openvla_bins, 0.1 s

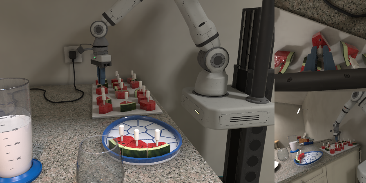R -158 -46 1084, 1 96 28, -56 -23 79, 11. Camera 323, -1 -96 -28

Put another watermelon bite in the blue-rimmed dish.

129 124 127 128 128 128 18
